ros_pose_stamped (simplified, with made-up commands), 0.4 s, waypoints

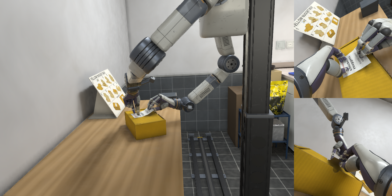R 402 -64 904, 79 45 -42, 37 20 91, 0, tips 14 40 124, 23 51 125, 6 52 125, -10 43 56, -22 42 51. L 469 -23 900, -8 -6 -100, -53 85 0, 26, tips 16 -27 125, 23 -67 125, 6 -67 125, -10 -40 66, -22 -39 60. Base. Camera 109 1154 1275, 24 -94 -24, -97 -23 -7
right_pose: {position: {x: 0.4017, y: -0.0637, z: 0.9042}, orientation: {x: 0.426, y: 0.727, z: 0.467, w: 0.267}}
right_gripper: {position: 0.0000}
right_thumb: {thumb_x: 0.0145, thumb_y: 0.0405, thumb_z: 0.1237}
right_index: {index_x: 0.0228, index_y: 0.0511, index_z: 0.1250}
right_middle: {middle_x: 0.0059, middle_y: 0.0522, middle_z: 0.1249}
right_ring: {ring_x: -0.0100, ring_y: 0.0431, ring_z: 0.0557}
right_little: {little_x: -0.0219, little_y: 0.0417, little_z: 0.0507}
left_pose: {position: {x: 0.4689, y: -0.0235, z: 0.8999}, orientation: {x: 0.275, y: -0.960, z: 0.016, w: 0.047}}
left_gripper: {position: 0.0258}
left_thumb: {thumb_x: 0.0155, thumb_y: -0.0265, thumb_z: 0.1248}
left_index: {index_x: 0.0234, index_y: -0.0673, index_z: 0.1254}
left_middle: {middle_x: 0.0060, middle_y: -0.0673, middle_z: 0.1250}
left_ring: {ring_x: -0.0099, ring_y: -0.0400, ring_z: 0.0661}
left_little: {little_x: -0.0216, little_y: -0.0387, little_z: 0.0597}
base: {forward: 0.0000, left: 0.0000, turn_left: 0.000}

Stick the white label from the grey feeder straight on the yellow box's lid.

right_pose: {position: {x: 0.4013, y: -0.0638, z: 0.9045}, orientation: {x: 0.426, y: 0.727, z: 0.467, w: 0.267}}
right_thumb: {thumb_x: 0.0151, thumb_y: 0.0490, thumb_z: 0.1208}
right_index: {index_x: 0.0214, index_y: 0.0450, index_z: 0.1225}
right_middle: {middle_x: 0.0058, middle_y: 0.0485, middle_z: 0.1223}
right_ring: {ring_x: -0.0101, ring_y: 0.0433, ring_z: 0.0556}
right_little: {little_x: -0.0211, little_y: 0.0409, little_z: 0.0512}
left_pose: {position: {x: 0.4501, y: -0.0344, z: 0.8844}, orientation: {x: 0.275, y: -0.960, z: 0.016, w: 0.048}}
left_gripper: {position: 0.0260}
left_thumb: {thumb_x: 0.0150, thumb_y: -0.0263, thumb_z: 0.1250}
left_index: {index_x: 0.0234, index_y: -0.0675, index_z: 0.1254}
left_middle: {middle_x: 0.0060, middle_y: -0.0675, middle_z: 0.1251}
left_ring: {ring_x: -0.0099, ring_y: -0.0400, ring_z: 0.0668}
left_little: {little_x: -0.0214, little_y: -0.0387, little_z: 0.0598}
base: {forward: 0.0000, left: 0.0001, turn_left: 0.000}
